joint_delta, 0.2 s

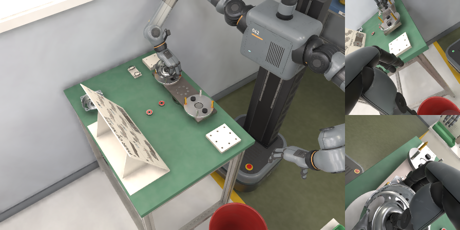R joints 60 110 -88 110 -37 61 77, 389 -322 93, -1 0 -100, -3 100 0, 33, tips 16 22 123, 26 71 125, 6 72 125, -13 42 57. L joints 7 79 7 106 118 -93 -67, 447 381 142, 0 0 -100, 0 100 0, 96, tips 17 13 122, 29 -106 123, 6 -107 125, -18 -107 121. Torso joints 639. Base. Camera 1109 502 1124, -41 -47 -78, -74 68 -3

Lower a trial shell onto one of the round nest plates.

R496502498499517506485485t504527493i499487496m500485494r500500500 L501501501500501499501500 B500500500
